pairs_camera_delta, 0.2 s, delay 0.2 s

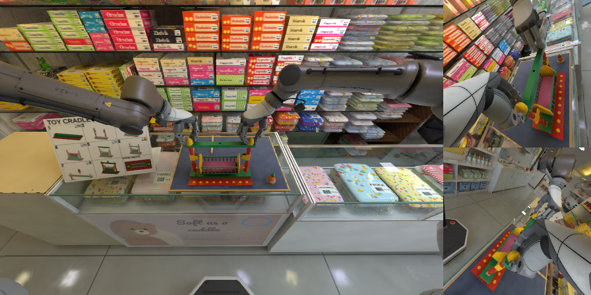R 113 -31 573, 1 73 68, -99 11 -11, 19, tips 16 32 134, 26 67 135, 6 67 135, -12 47 60. L -128 -30 574, -1 73 68, -72 47 -51, 18, tips 15 -31 134, 26 -67 136, 6 -63 135, -11 -46 60. Base. Head 0 43. Camera 1485, 0 -73 -68

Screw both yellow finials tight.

R: position x=+1 y=+0 z=+1 rotation rx=+0.1 ry=+17.9 rz=+16.9 grip=-15 thumb thumb_x=+0 thumb_y=+14 thumb_z=-4 index index_x=-1 index_y=-6 index_z=-2 middle middle_x=+0 middle_y=-5 middle_z=-3 ring ring_x=+0 ring_y=-1 ring_z=+0 | L: position x=+1 y=-1 z=+1 rotation rx=-0.1 ry=+17.8 rz=+16.3 grip=-15 thumb thumb_x=+1 thumb_y=-16 thumb_z=-4 index index_x=-2 index_y=+9 index_z=-3 middle middle_x=+0 middle_y=+5 middle_z=-2 ring ring_x=+0 ring_y=+1 ring_z=+0 | base forward=+0 left=+0 turn_left=+0.0 | head pan=+0.2 tilt=+0.0
